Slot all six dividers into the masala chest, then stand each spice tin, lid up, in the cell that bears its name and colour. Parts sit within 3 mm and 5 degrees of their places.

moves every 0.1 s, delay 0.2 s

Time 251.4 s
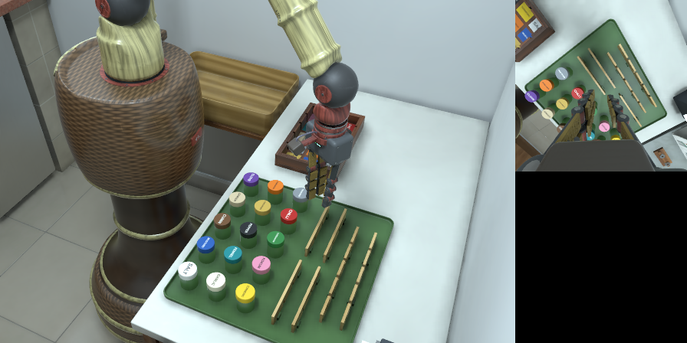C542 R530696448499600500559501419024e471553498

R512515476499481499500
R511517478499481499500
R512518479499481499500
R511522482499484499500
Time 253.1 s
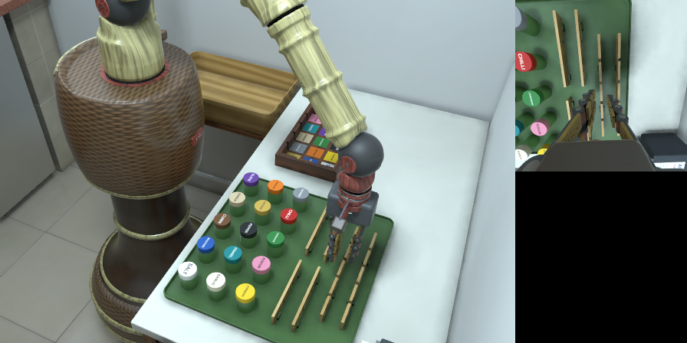C542 R542719428500600500591500459024e482580482

R499498501
hold
R499499501
R500506501
R501515501
R501521502
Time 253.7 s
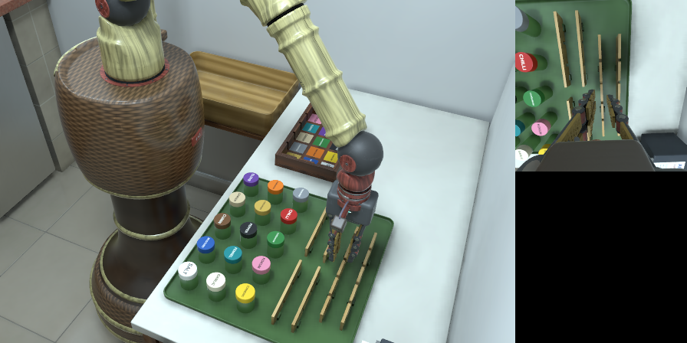C542 R541719429500600500591500459024e482579482

R500521501499500500476
R499516501
R499510501
R499504502
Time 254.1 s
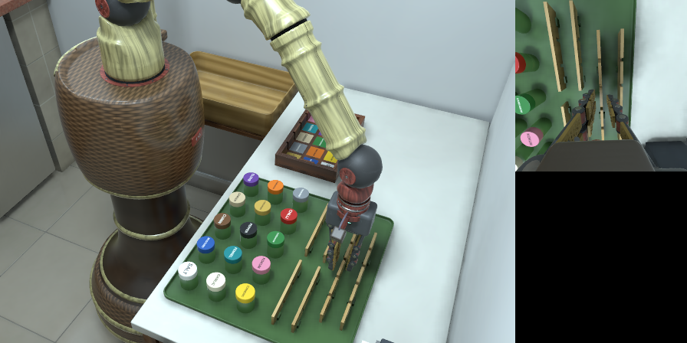C542 R542727429500600500591501460024e485586481

hold
hold
hold
hold
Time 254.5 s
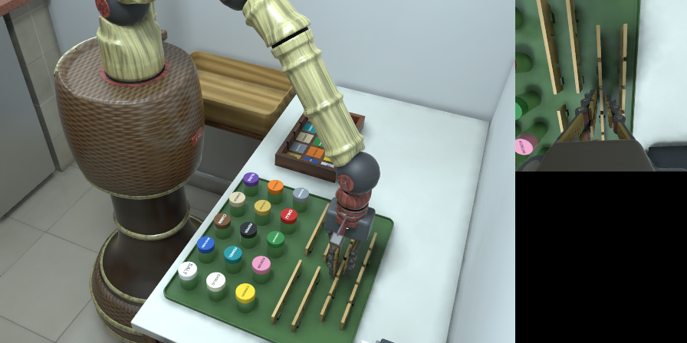C542 R542731429500600500591500459013e485588480

hold
hold
R500490501
R500480501
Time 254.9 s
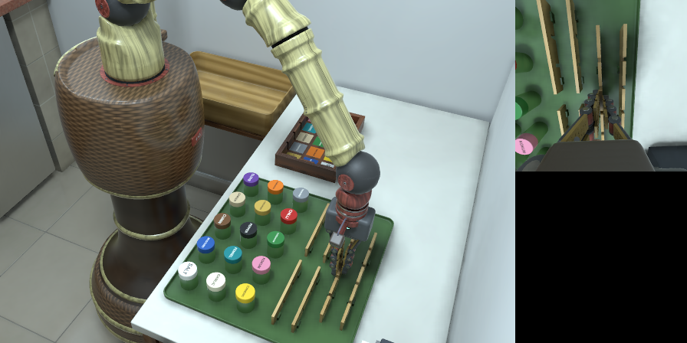C542 R542731429500600500591500459005e485588480

R499466503
R499459508
R501461523
R502471540
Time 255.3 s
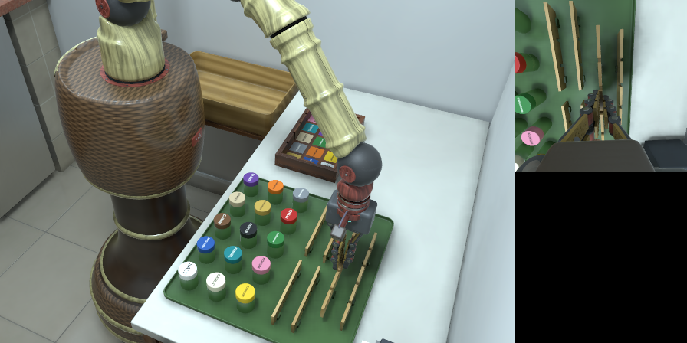C542 R542723429500600500591500459005e484582482

R503485552
R504494555
R503499556
R503498555
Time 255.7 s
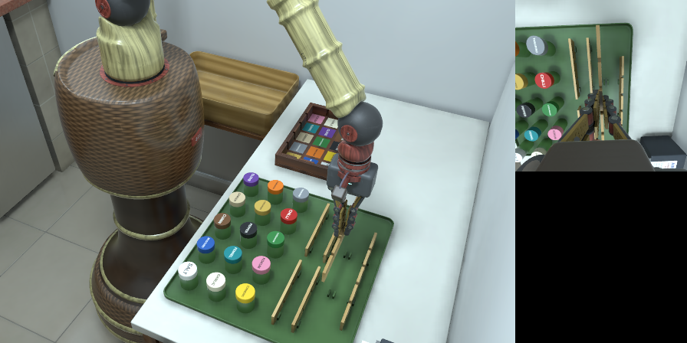C542 R543711444500600499591499459005e482569492

R502498556
R503498556
R503498556
R503498556
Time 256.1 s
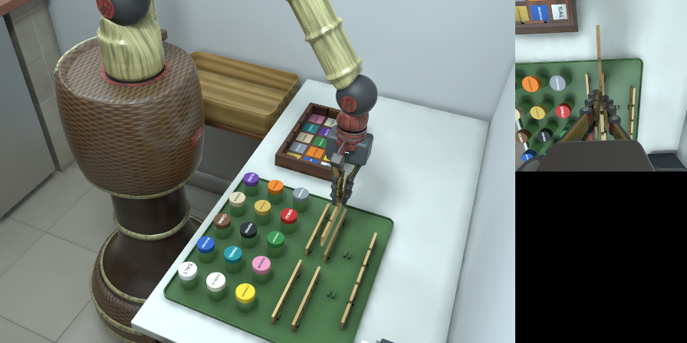C542 R544711468500600499591500459005e483563505

R502499556
R502499555
R503498555
R503499555
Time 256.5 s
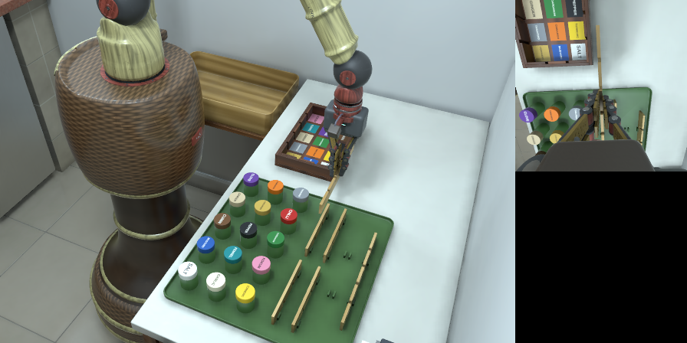C542 R545711492500600499591500459005e485558518

R503499555
R503498555
R502498555
R502499554
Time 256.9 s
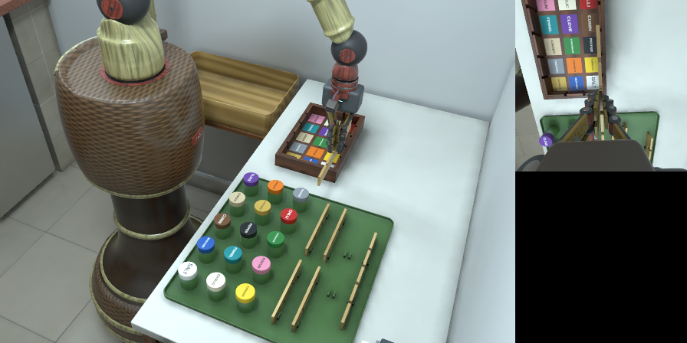C542 R546711516500600499591500459005e486556531

R503503548
R502508540
R501510525
R500509511
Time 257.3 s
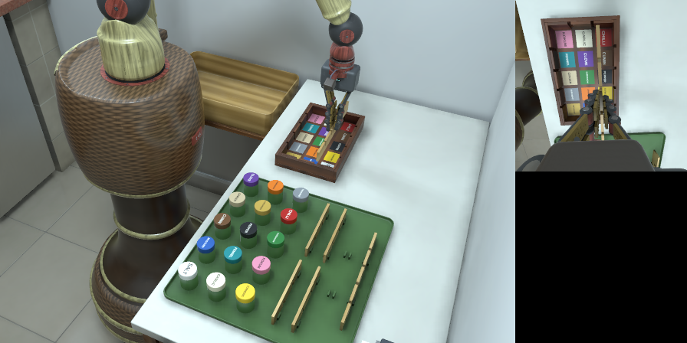C542 R547712540500600498591500459005e487556544

R500505502
hold
hold
hold
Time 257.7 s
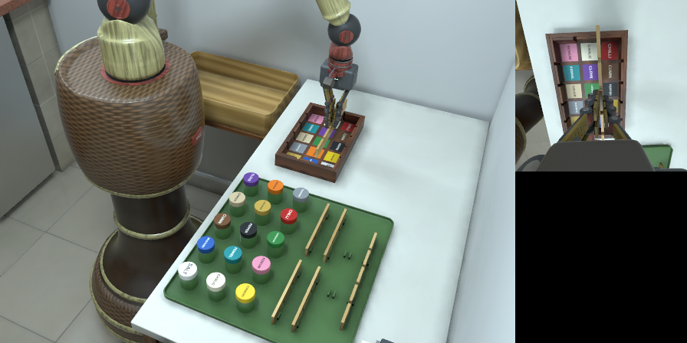C542 R547716547500600499591500459005e490559547

hold
hold
R498498499
R498498498
hold
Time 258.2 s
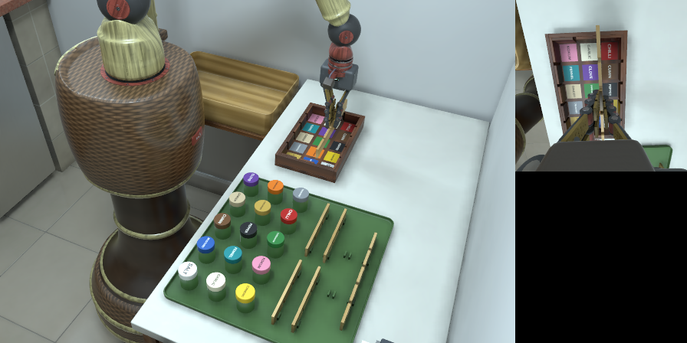C542 R547716547500600499591500459005e490559547

hold
hold
R499502499501500500500
R499506498
R499508498
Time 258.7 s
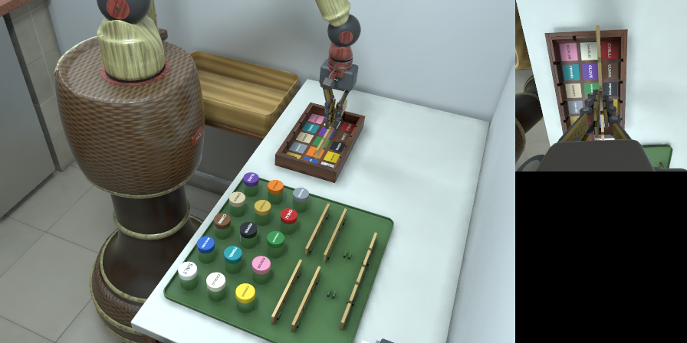C542 R547716546500600500591500459005e490558547

R500506499
R499504499
R498503500
R498501500
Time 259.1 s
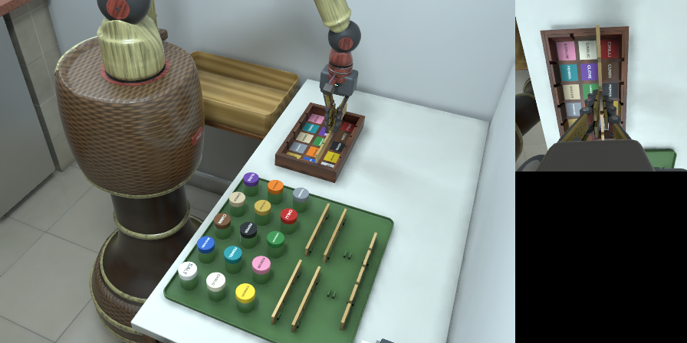C542 R547720546499600500591501459005e492561547

R497500500
R497500501
R497500501
R498500500
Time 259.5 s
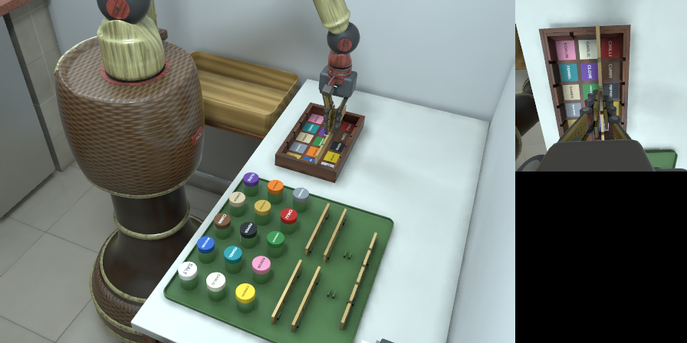C542 R547721546499600500591500460005e492562547

R499501499
hold
hold
R499499499
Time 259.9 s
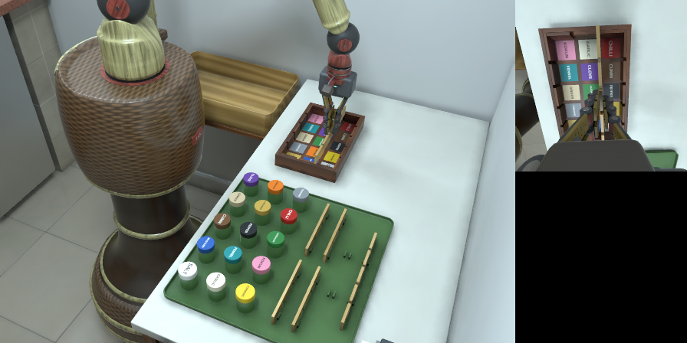C542 R547722546499600499591500459005e492562547

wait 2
R499498501
R499496502
hold
R499498500
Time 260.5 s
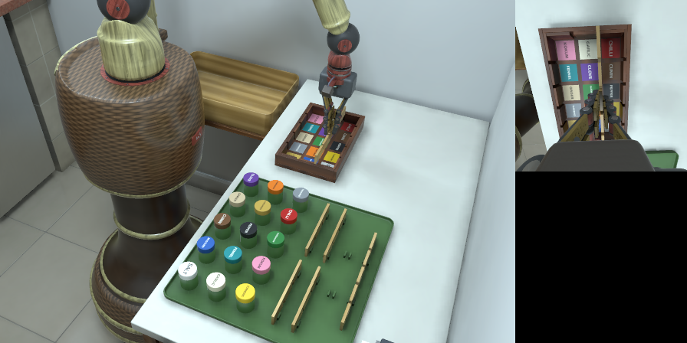C542 R547722546499600500591500459005e492562547

R500500499
hold
R501499499
R501498498
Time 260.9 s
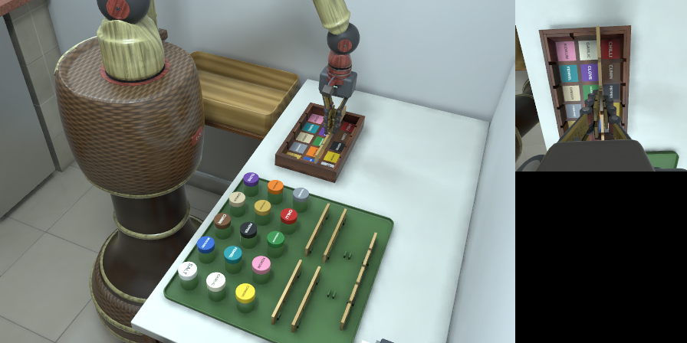C542 R547722546499600500591501459005e492562547

R499498498501500499500
R498498498
R498498499
hold
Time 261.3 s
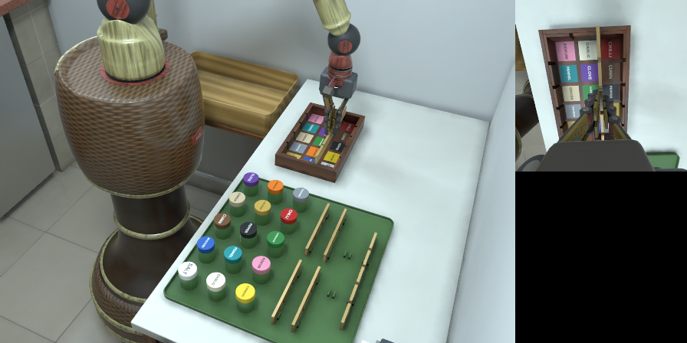C542 R547722546500600501591501459005e493562546

hold
R499504500
R499509499501500499500
R499511499
R498510499
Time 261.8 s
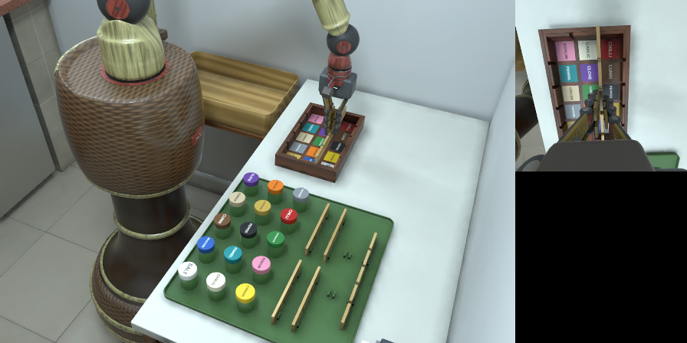C542 R547723546500600501591500459005e493563546

R499507499
R499505500
hold
hold
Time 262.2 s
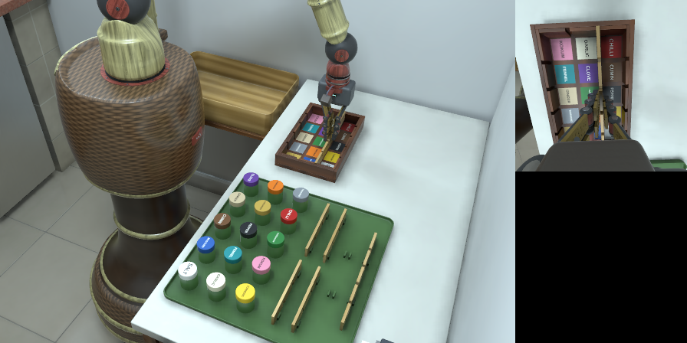C542 R547728546501600502591500459005e495566546

hold
R499499499500500500518
hold
hold
hold
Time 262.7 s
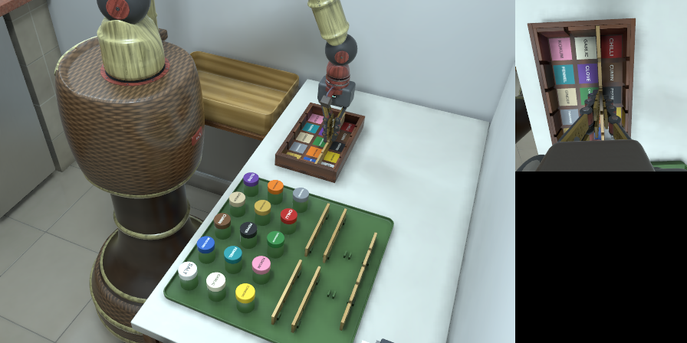C542 R547728546501600502591500459005e495567546

hold
hold
hold
hold
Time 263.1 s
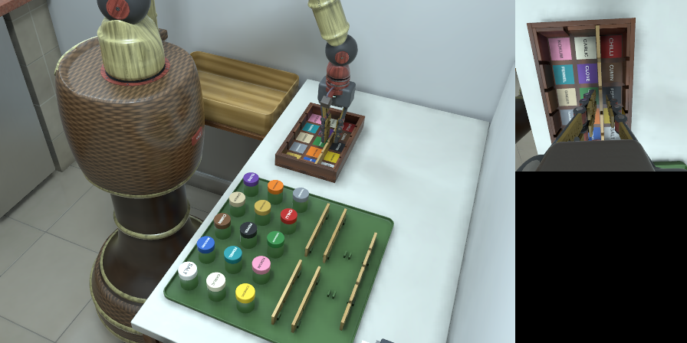C542 R547729546501600502591500459024e495567546

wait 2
R499491500499500500500
R499482498499500501500
R499473493499500501500
R498470484
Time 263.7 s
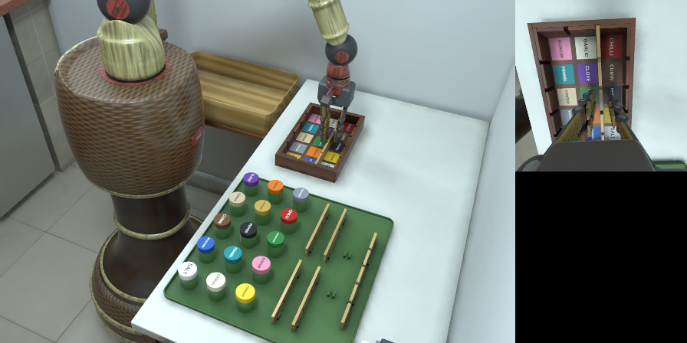C542 R547728546500600501591500459024e495566546

R499478468
R500489453
R500497446
R501498446
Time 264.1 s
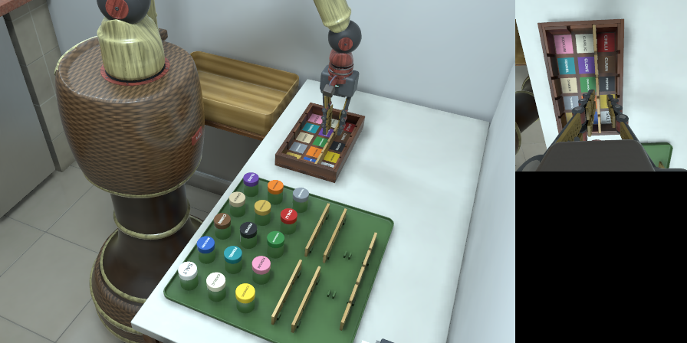C542 R547717539500600500591500459024e490559542

R501498447
R500498447
R500499446
R499499446
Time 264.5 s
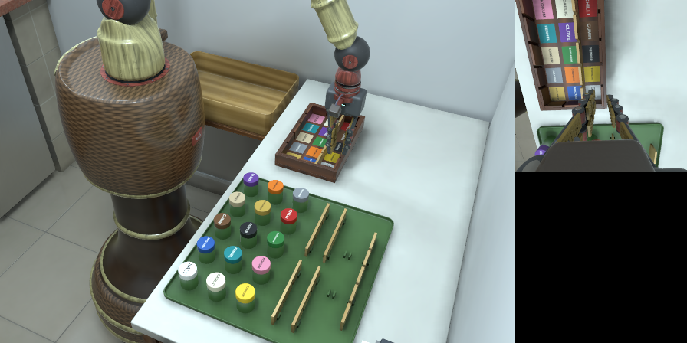C542 R548716516499600501591501459024e490561529

R500499446
R501498446
R500499446
R500498446
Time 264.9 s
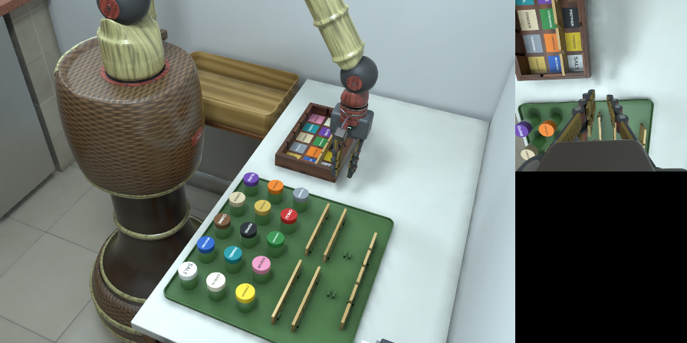C542 R549716492500600501591501459024e489564516

R500498447
R500498447
R500499447
R500499447
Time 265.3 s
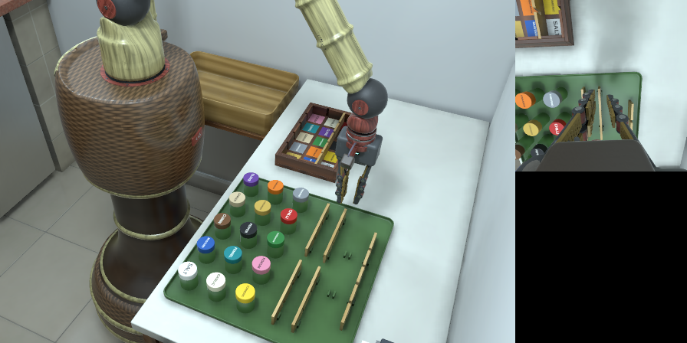C542 R550716469499600501591501459024e488569503

R501498447
R501498448
R500500450
R500502454
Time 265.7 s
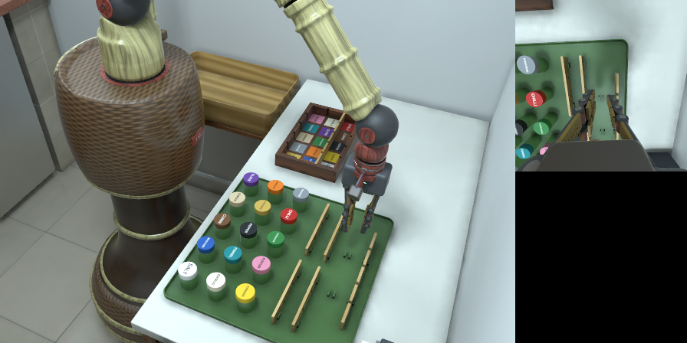C542 R551717445499600501591501459024e488577491

R500506468
R500508482
R500505494
hold
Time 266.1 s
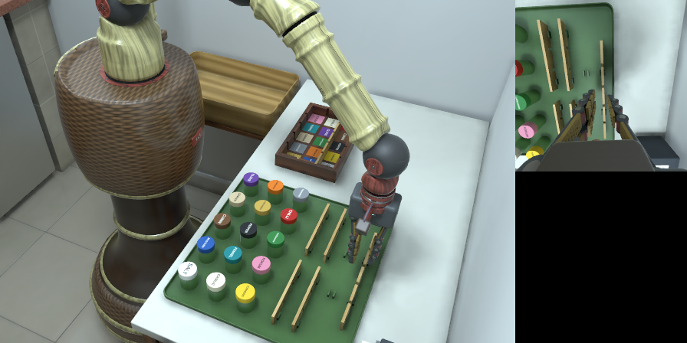C542 R552718426499600502591501459024e487587481

R499498502
hold
hold
hold
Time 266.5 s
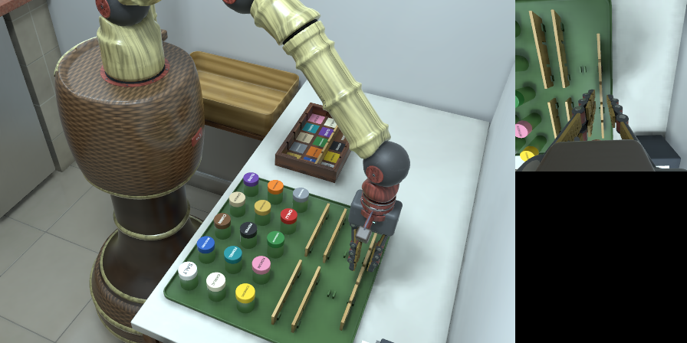C542 R552720424499600501591501459024e487589480

R500498502
R500497503
hold
hold
hold
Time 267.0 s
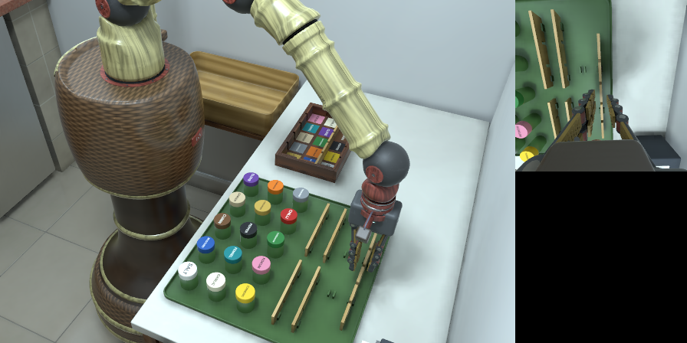C542 R552720424500600501591501459024e487589480

R499506502
R499514502
R499518502
R500516501499500500476
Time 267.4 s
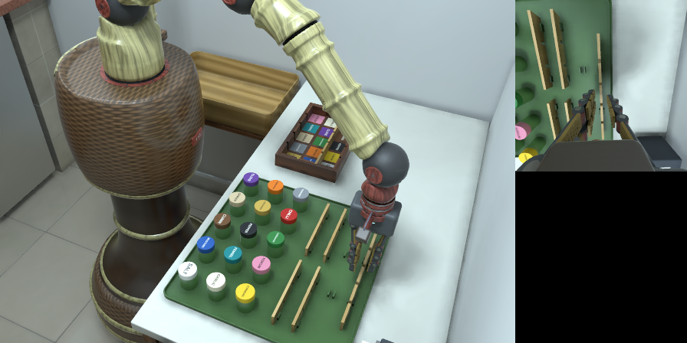C542 R552722424500600501591501459024e488590480

R499513502
R499509502
hold
R499499501
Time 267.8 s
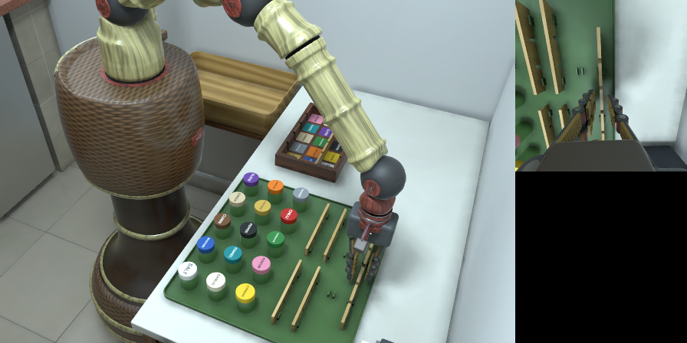C542 R552730424499600500591501459024e489595480

hold
hold
hold
hold
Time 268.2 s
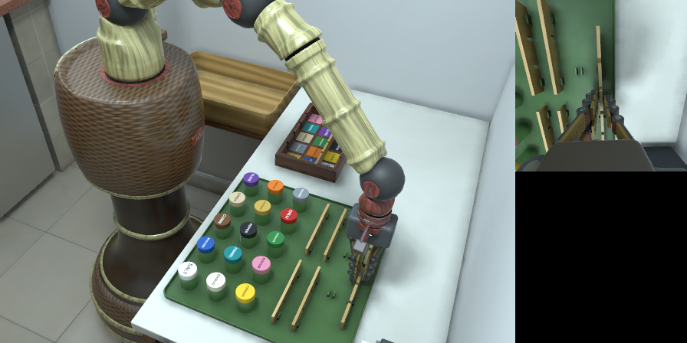C542 R552730424499600500591501459009e489596479

hold
hold
R500490501
R500480502
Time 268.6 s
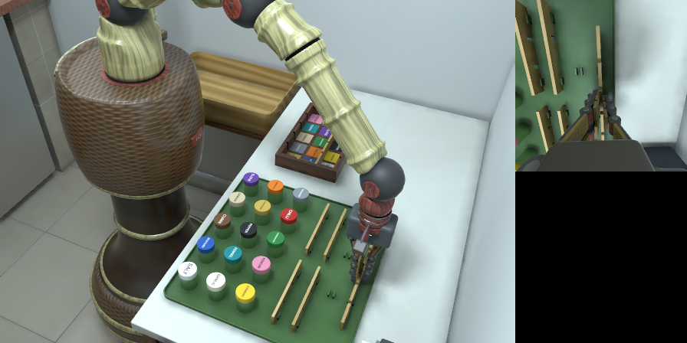C542 R552730424499600500591501459005e489596479

R499466503
R498459508
R497461523
R495472540
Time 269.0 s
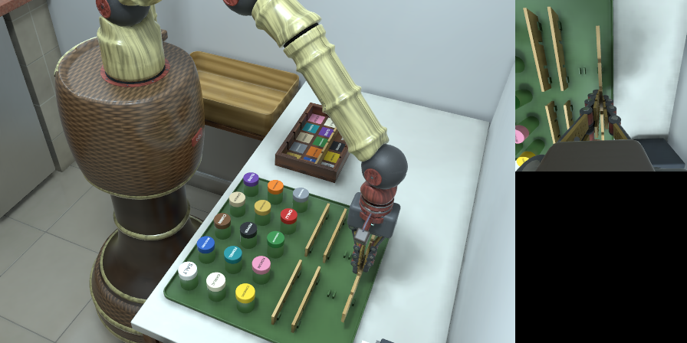C542 R552721425500600500591500459005e488590481

R494485551
R493494555501500500500
R493499556
R493499556
